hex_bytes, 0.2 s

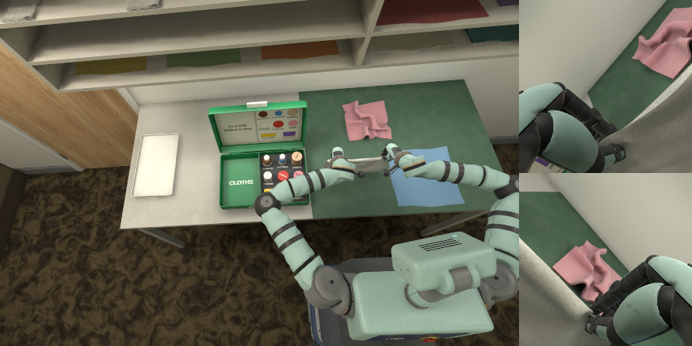R 441 1046 510, -2 99 16, -9 -16 98, 0, tips 12 31 104, 19 41 105, 3 45 104. L 241 1047 503, 0 99 16, -2 16 -99, 0, tips 13 -30 103, 18 -40 105, 3 -42 103. Base. Camera 1209, -7 92 39, 100 7 0

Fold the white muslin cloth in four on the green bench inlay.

8048217D97EB7F47FDFFF8008008008008008008008008007F97DB7D181A8137FEFFF800800800800800800800800800800800800
